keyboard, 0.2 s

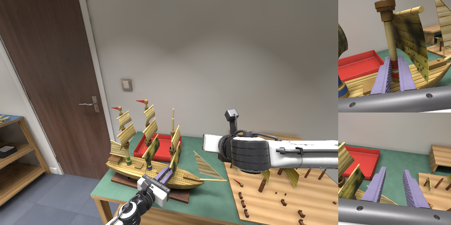R 174 308 423, 6 51 86, 99 7 -11, 39. L 14 492 456, 54 9 83, 84 0 -55, 15. Base. Camera 624, 0 40 92, 100 0 0

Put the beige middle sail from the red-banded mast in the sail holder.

R> a38 r28 s12 e1 L> x15
